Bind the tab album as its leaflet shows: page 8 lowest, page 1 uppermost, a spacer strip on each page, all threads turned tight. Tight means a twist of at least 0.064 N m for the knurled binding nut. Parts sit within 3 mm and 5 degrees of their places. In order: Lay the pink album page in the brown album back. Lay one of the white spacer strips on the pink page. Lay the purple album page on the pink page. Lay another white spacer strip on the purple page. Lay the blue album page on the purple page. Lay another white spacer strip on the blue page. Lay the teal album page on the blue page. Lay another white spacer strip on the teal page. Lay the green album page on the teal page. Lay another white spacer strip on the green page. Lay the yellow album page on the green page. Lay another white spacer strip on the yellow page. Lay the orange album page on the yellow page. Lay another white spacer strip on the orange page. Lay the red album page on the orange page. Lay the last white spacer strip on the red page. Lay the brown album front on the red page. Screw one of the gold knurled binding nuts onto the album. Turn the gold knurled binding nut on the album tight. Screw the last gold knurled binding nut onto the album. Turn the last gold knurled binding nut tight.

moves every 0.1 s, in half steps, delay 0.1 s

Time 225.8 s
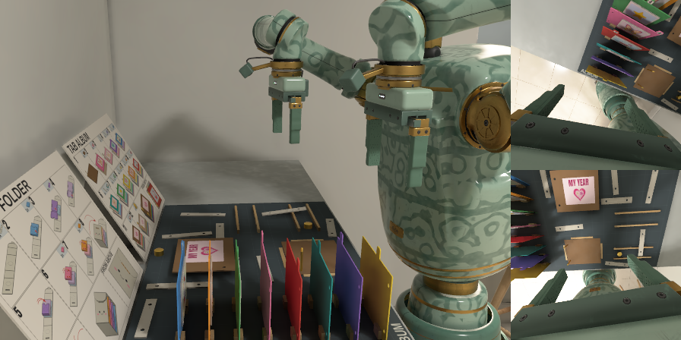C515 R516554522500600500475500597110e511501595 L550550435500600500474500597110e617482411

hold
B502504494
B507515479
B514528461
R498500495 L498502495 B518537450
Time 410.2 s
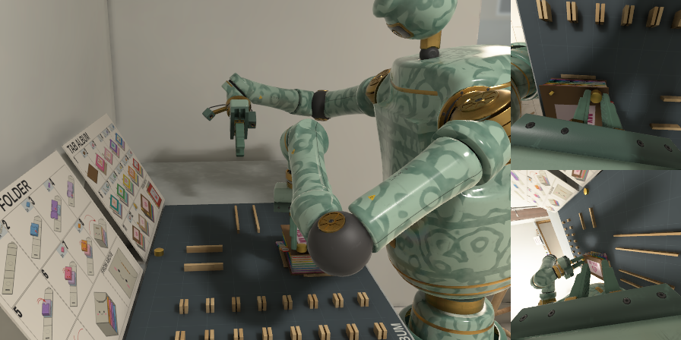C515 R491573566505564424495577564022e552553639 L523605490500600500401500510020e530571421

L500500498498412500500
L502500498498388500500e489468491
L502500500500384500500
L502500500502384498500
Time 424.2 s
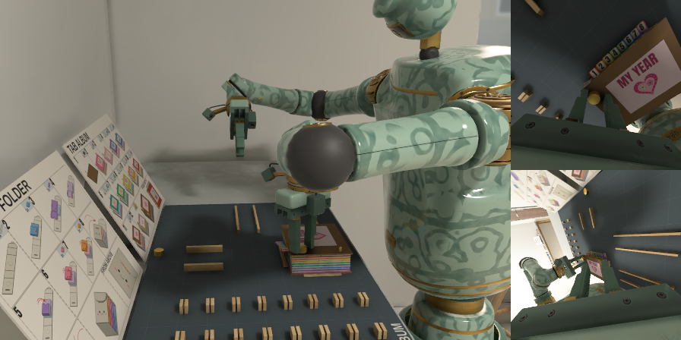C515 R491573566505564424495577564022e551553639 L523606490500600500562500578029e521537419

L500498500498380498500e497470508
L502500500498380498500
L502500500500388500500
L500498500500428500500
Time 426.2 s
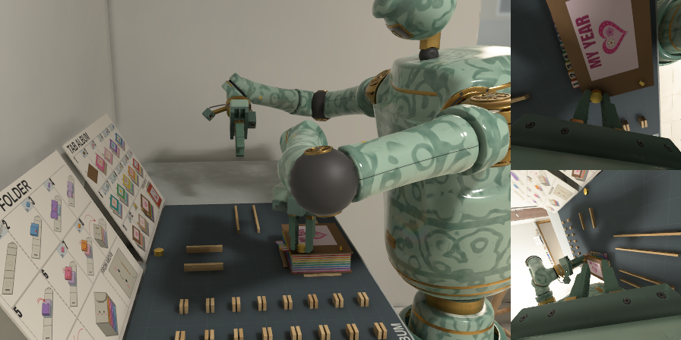C515 R491573566505564424495577564022e552553639 L523606490500600500579500438020e523549417

L502500500500622502500
L502500500502622500500e508536501
L500498500502620500500
L500498500500620502500
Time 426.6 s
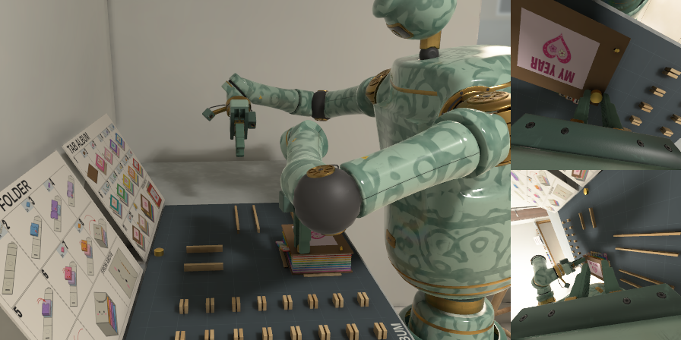C515 R491573567505564424495577564022e551553639 L523606490501600500502500400020e525556418

L500498500500620502500e510536505
L502500500502620502500
L502500500502622500500
L500498498500622500500
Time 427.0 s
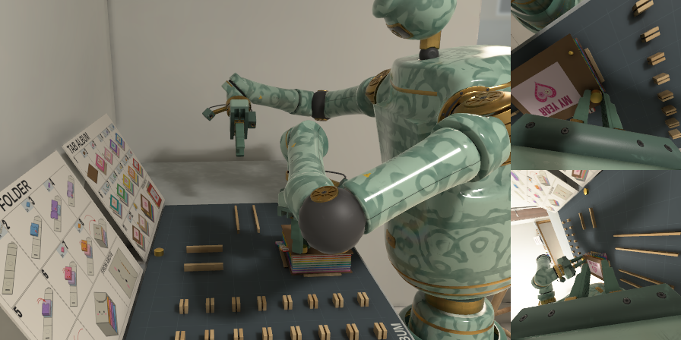C515 R491573567505564424495577564022e552553639 L523606490500600500424500435020e527563419

L500498498500622502500e513536509
L500500500500620502500
L502500500500614502500
L500500500500572500500
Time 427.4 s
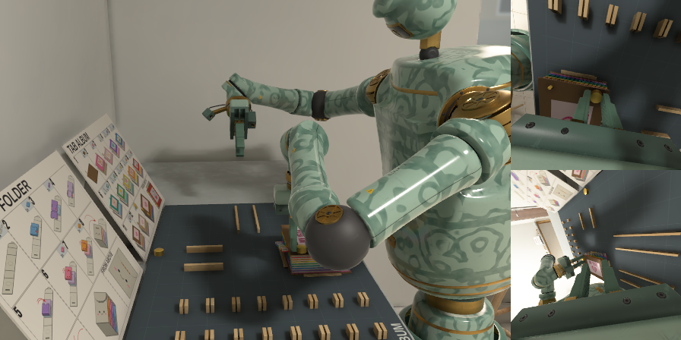C515 R491573566505564424495577564022e552553639 L523606490500600500401500515020e529570421

hold
hold
hold
L500500500500450500510e496490496
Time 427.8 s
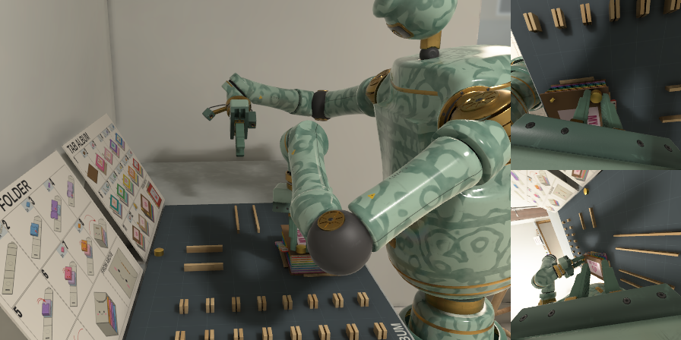C515 R491573566505564424495577564022e551553639 L523606490500600500404500527020e530571421

L502500500500402500509
L502500500500380500500e489466489
L502498500500378498500
L500498500500378498500e489466491
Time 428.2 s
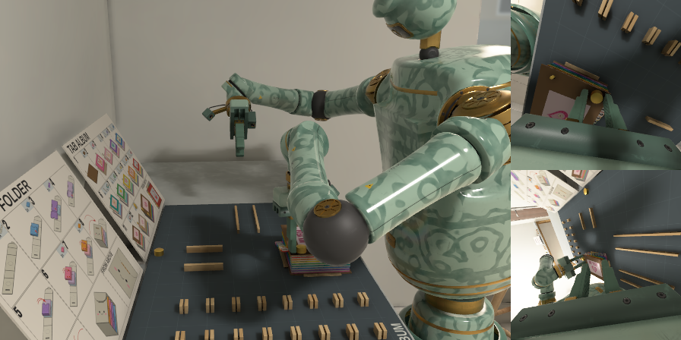C515 R491573566505564423495577564022e552553639 L523606490500600500413500452029e527564419

L500498500500378500500
L502498500500380500500
L502498500500378498500e490468495
L502498500500378498500
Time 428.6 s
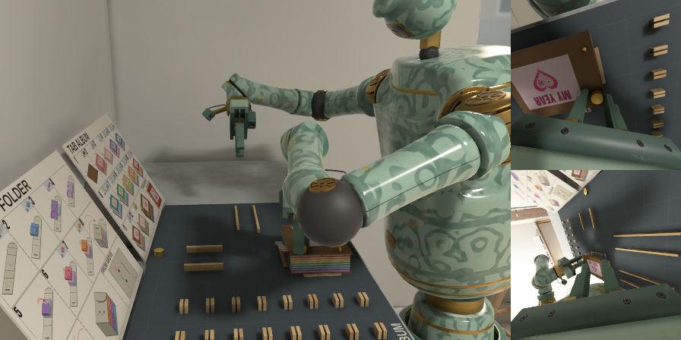C515 R491573566505564424495577564022e551553639 L523606490500600500483500402029e525557418

L502500500500380498500
L502498500500380500500e494470498
L500498500500378500500
L500498500500380498500
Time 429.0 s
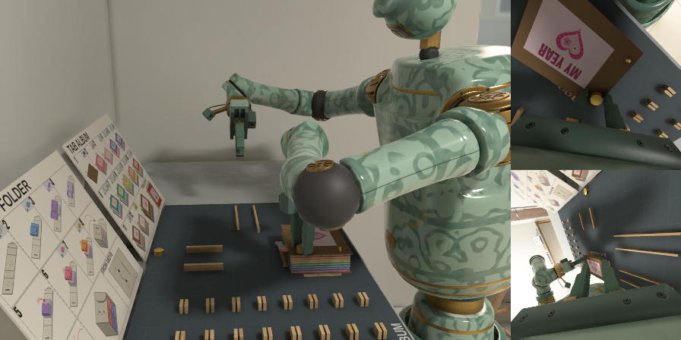C515 R491573566505564424495577564022e552553639 L523606490499600500565501424029e524550417

L502500500500380498500
L502500500498380498500e494472502
L502498500500378498500
L500498500500380498500
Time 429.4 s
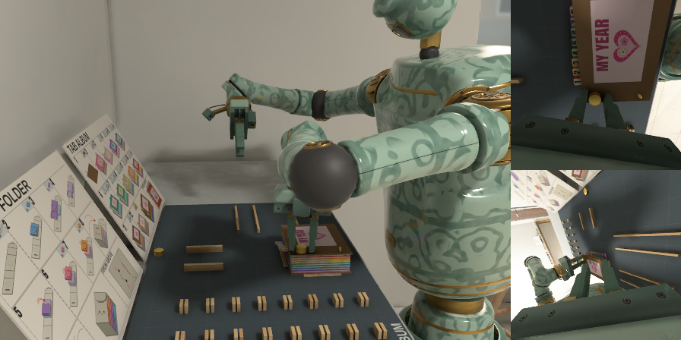C515 R491573566505564424495577564022e552553639 L523606490500600500600500503029e522544418

L500498500500380498500
L502500500500380498500e496474506
L502500500500380498500
L502498500498378498500
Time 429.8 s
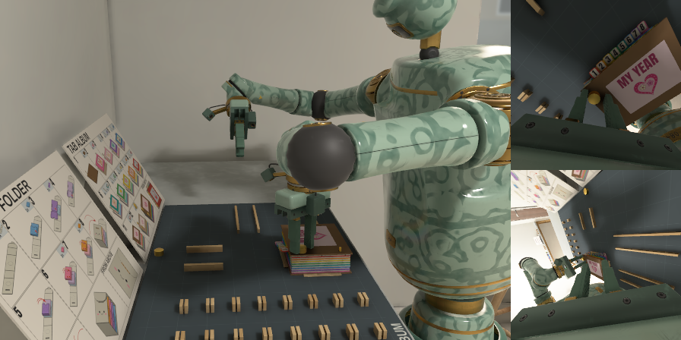C515 R491573566505564424495577564022e551553639 L523606490500600500552500585029e521537419

L502498500498380498500e497472508
L502498500500380500500
L502500500500388500500
L500500500500428500500
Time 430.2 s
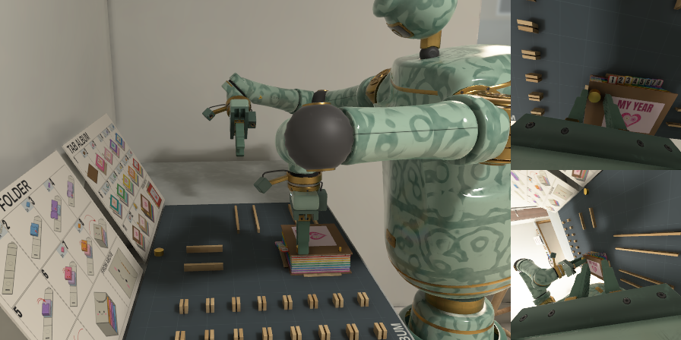C515 R491573566505564424495577564022e552553639 L523606490500600500480500598029e521531420

hold
L500498500500496500500
hold
L502498500500508500483
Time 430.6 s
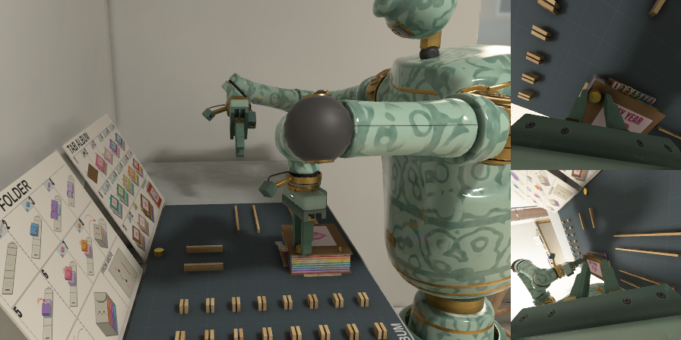C515 R491573566505564424495577564022e552553639 L523606490500600500468500595029e521530421

L502500500500548500500
L502500498500590500500e501528492
L500500500502612500500
L500500500502616500500
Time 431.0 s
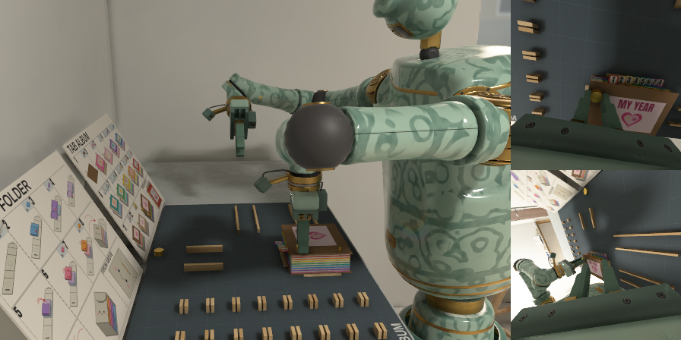C515 R491573566505564424495577564022e551553639 L523606490500600500521500598020e521534419

L500500502502618502492
L500500502502618502500
L500500502502616502500e504532496
L502500502500616502500
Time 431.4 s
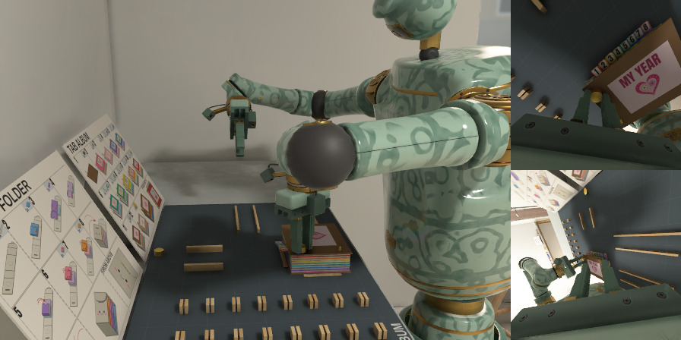C515 R491573566505564424495577564022e551553639 L523606489500600500587500548020e522540418

L502500504500618502500
L502500504502616500500e506536498
L502500504502618500500
L502500504502618500500
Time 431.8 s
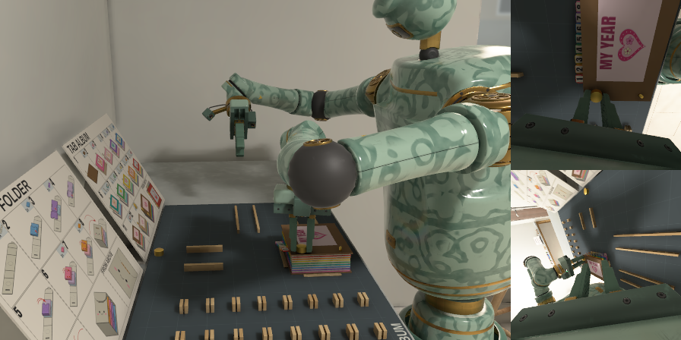C515 R491573566505564424495577564022e551553639 L523606489500600500594500466020e523546418

L504500502502616500500e508536501
L504500502502616500500
L504500502502616502500
L502500502502616502500
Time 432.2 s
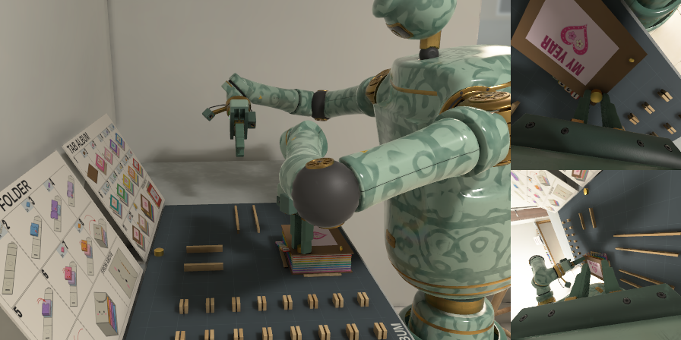C515 R491573567505564424495577564022e552553639 L523606490500600500526500403020e524552418

L502500500500616500500e508536503
L502500500500616500500
L502500500502616500500
L502500498502618502500
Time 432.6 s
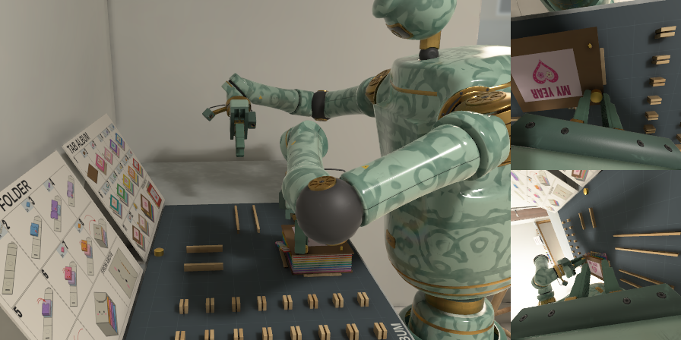C515 R491573567505564423495577564022e552553639 L523606490500600500454500411020e526559418

L500500498500616502500e512536505
L500500498500616502500
L500500498500616502500
L498500498500610502500e513534509
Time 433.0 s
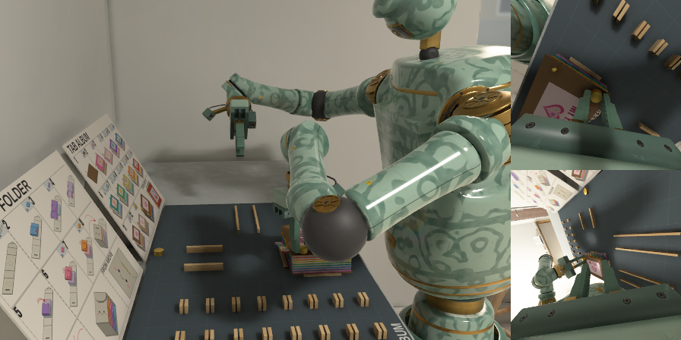C515 R491573567505564423495577564022e552553639 L523606490500600500401500485021e528566419

L500500498500572500500
L500500500500528500500
hold
hold
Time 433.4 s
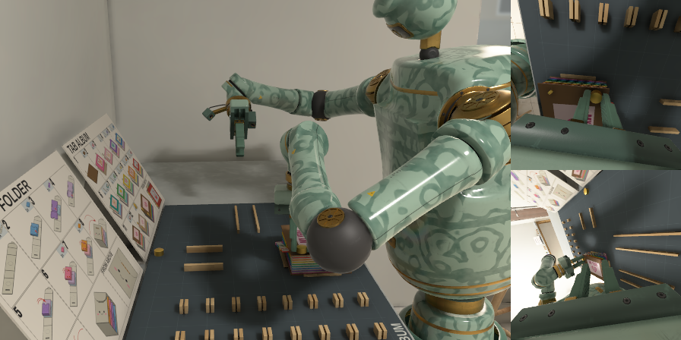C515 R491573566505564424495577564022e551553639 L523606490500600500400500507020e529569420

L500500500500528502500
L500500500500556502500
L500500500500568500500
L500500500500564500500
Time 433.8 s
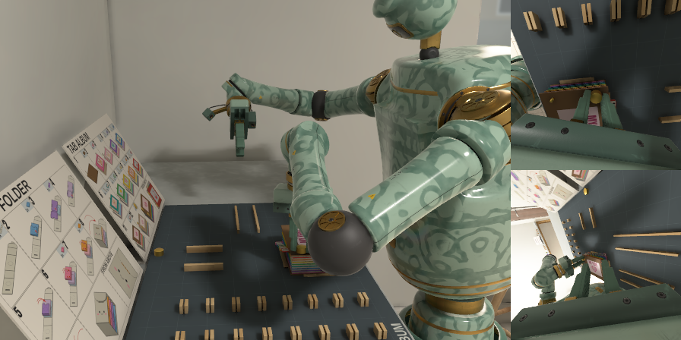C515 R491573566505564424495577564022e551553639 L523606490500600500407500538020e530572421

L500500500500540502500
L500500500500516502500
hold
hold
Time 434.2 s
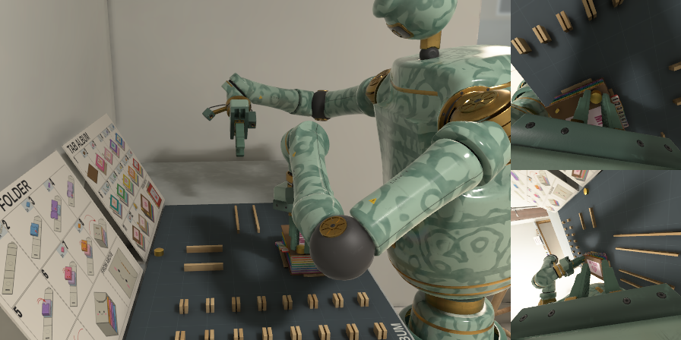C515 R491573566505564424495577564022e551553639 L523606490500600500416500554020e531573421

R488504475510494503514 L500500500500500500514
R473508450520486505500
R459512425528480508500 L500498500
R450514414531478510500 L500494500
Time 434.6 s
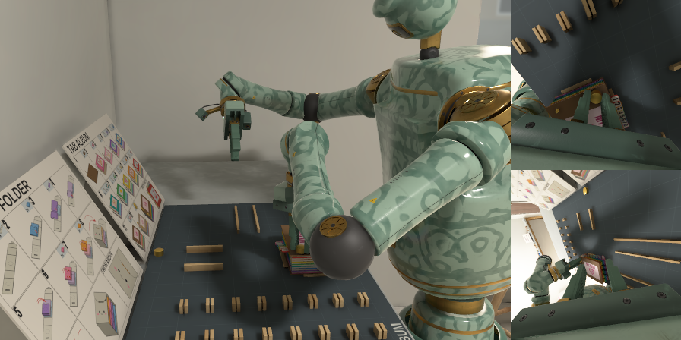C515 R485575557510573432487568572036e539555631 L523606490500600500416500554020e531573421

R446514408533476512500 L500472500
R446514408535476512500 L502446494500498500500e478456494
R446514406535476512500 L504428468500486500500
R446514408535478512500 L504424438500470500500
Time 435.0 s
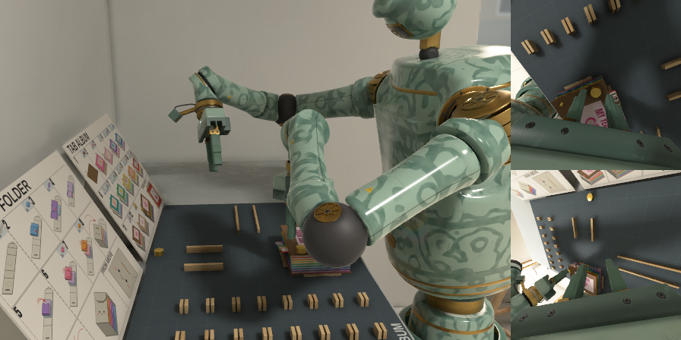C515 R474578538514588455468547582036e518551608 L523597488499600500414500551034e527564419

R446512408535478512500 L506426410500456500500
R450512414531478512500 L507432394500450498500
R462508435523482510500 L510438388500446498500
R475506458518490507500 L508440388500446498500
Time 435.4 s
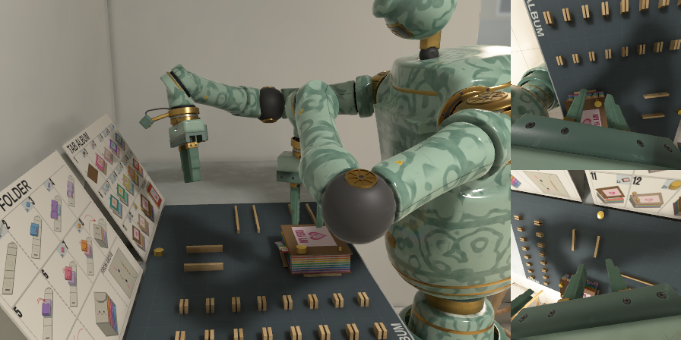C515 R463581521513597477452526584036e508544582 L524582467499600500402499518034e536548398

R487502481 L508438388498444498500
R496500494502498502500 L508438388498444500500
R500500500 L508438388498444500500
L508438388498446498500
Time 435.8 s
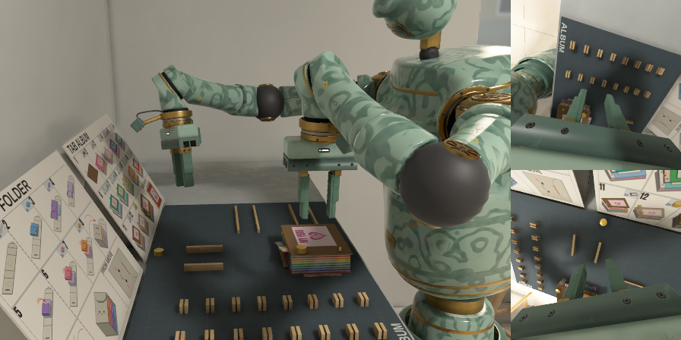C515 R462581518512598481450522584036e507542577 L525567441499600500404499474034e556535381

L508440390498446498500
L507444396500450500500
L506456418500460500500
L504472446498472500500
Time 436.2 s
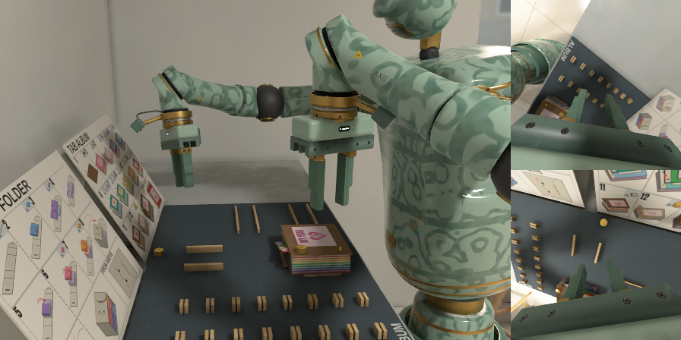C515 R462581518512598481450522584036e507542577 L526557422500600501417500445034e574530374

L502486472498486500500
hold
hold
hold
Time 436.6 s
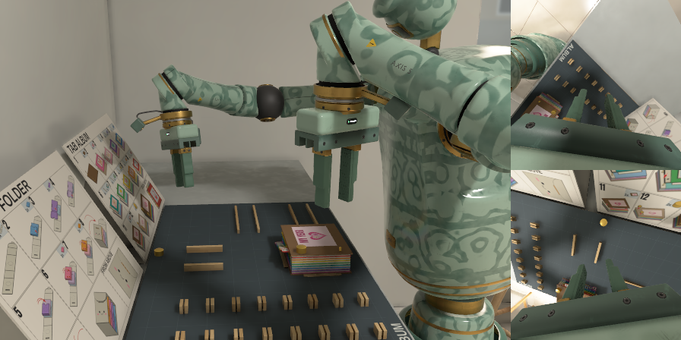C515 R462581518512598481450522584036e507542577 L526556419500600500419500442034e577528374

R500504500 L500504500
R500520500e493512508 L498518500500500498500e498508500
R498540500e487524515 L498536500e498522498
R498550502e483532519 L498548500e500534496
R500546502e485530519 L500546500e502534496
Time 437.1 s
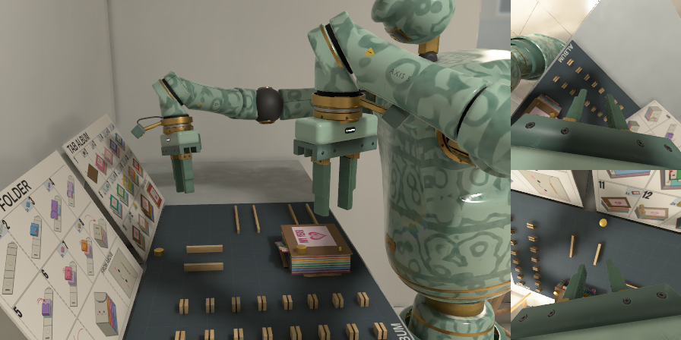C515 R461589518512598481450522584036e505547579 L526563419501600500419501442034e577532373

R504536500e485524517 L504538500e502528498
R504518500e485514517 L504522500e500524498
Re491502511 L504506500
hold
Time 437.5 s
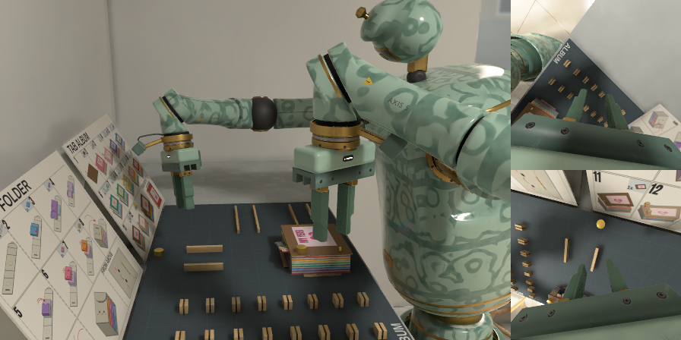C515 R461594518511598481450522584036e503550583 L526569419500600500419500442034e577537373

R504494500
hold
hold
R481516491508498505500
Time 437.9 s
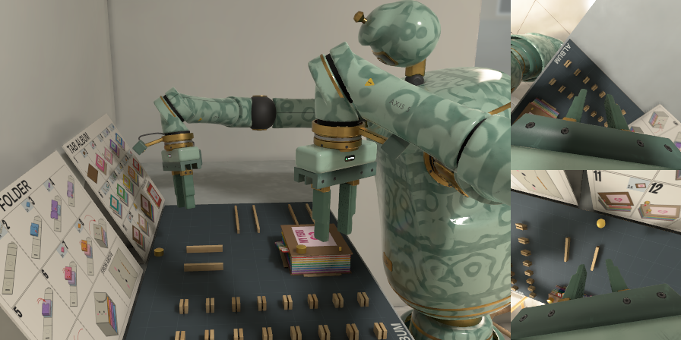C515 R462594518512598481450522584036e503550583 L526568419500600500419501442034e577537373

R461530481515496509500
R446546472519494513500
R442556470521494516500
R452560477517494513500
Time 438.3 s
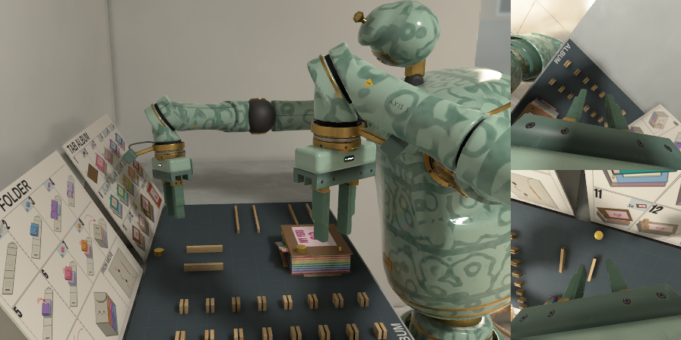C515 R453601514506600492446510584036e502552566 L526568419500600500419500442034e577537373

R467558484513496511500
R482546493
R494530498
R498514500
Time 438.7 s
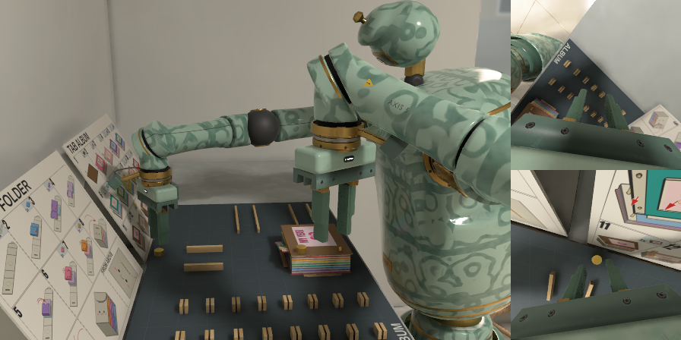C515 R447612511501600500444501583036e503556557 L526568419500600500419501442034e577537373

hold
hold
hold
hold
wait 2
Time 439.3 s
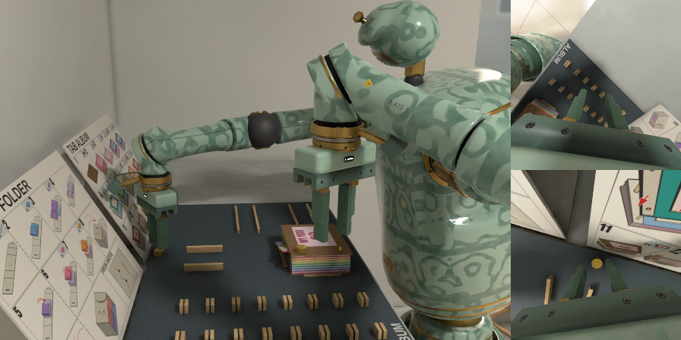C515 R447613511500600500444500583036e503556557 L526568419500600500419501442034e577537373

R500518504
R500534506
R500528504
R500510500
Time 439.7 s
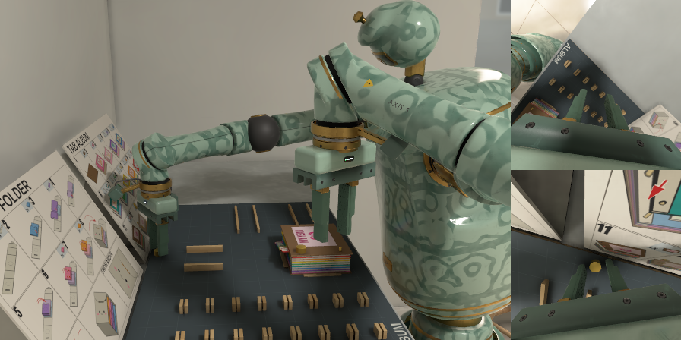C515 R447618512500600500444500583036e504559557 L526569419500600500419501442034e577537373

hold
hold
R500498500500500500476
hold
